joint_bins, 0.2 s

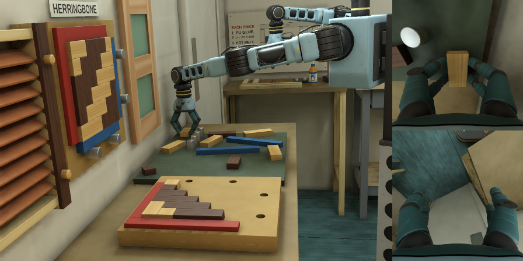R joints 107 45 -93 95 102 -98 -40, 494 -196 248, 0 0 -100, 0 100 0, 112, tips 19 -66 131, 19 66 131, -19 66 131, -19 -66 131. L joints 80 26 -90 39 -93 80 40, 627 288 41, 0 0 -100, 90 44 0, 31, tips 19 24 131, 19 -24 131, -19 -23 131, -19 24 131. Torso joints 746. Base. Camera -513 1551 462, 63 -74 -24, -77 -64 -7

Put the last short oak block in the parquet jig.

128 128 128 128 128 128 128 255 128 128 128 128 128 128 128 128 128 128 128 128 140 151 130 164 129 142 141 36 128 127 127 128 128 128 128 128 128 128 127 127 128 128 128 128
